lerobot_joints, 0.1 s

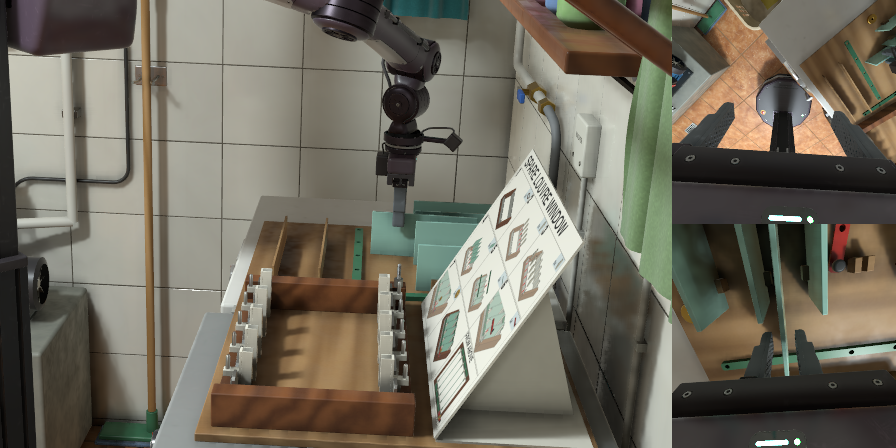R joints 70 43 -95 67 -67 -6 161, 533 -318 84, 0 0 -100, -74 -67 0, 24. L joints 135 12 -115 89 -78 44 162, 482 36 479, 0 0 -100, 0 -100 0, 110. Torso joints 914. Base. Camera -783 -1547 669, 65 69 -32, 73 -68 4
{"right_j1.pos": 69.8, "right_j2.pos": 43.5, "right_j3.pos": -94.7, "right_j4.pos": 66.7, "right_j5.pos": -67.0, "right_j6.pos": -6.3, "right_j7.pos": 160.6, "right_grip.pos": 22, "left_j1.pos": 135.4, "left_j2.pos": 11.7, "left_j3.pos": -114.9, "left_j4.pos": 88.6, "left_j5.pos": -78.1, "left_j6.pos": 44.3, "left_j7.pos": 161.6, "left_grip.pos": 100, "t1.pos": 914.3, "forward.pos": 0.0, "left.pos": 0.0, "turn_left.pos": 0.0}

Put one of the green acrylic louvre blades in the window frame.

{"right_j1.pos": 71.3, "right_j2.pos": 43.3, "right_j3.pos": -97.4, "right_j4.pos": 67.2, "right_j5.pos": -66.1, "right_j6.pos": -5.1, "right_j7.pos": 161.7, "right_grip.pos": 0, "left_j1.pos": 135.4, "left_j2.pos": 11.7, "left_j3.pos": -114.9, "left_j4.pos": 88.5, "left_j5.pos": -78.1, "left_j6.pos": 44.4, "left_j7.pos": 161.5, "left_grip.pos": 100, "t1.pos": 914.2, "forward.pos": 0.1, "left.pos": 0.0, "turn_left.pos": 0.0}
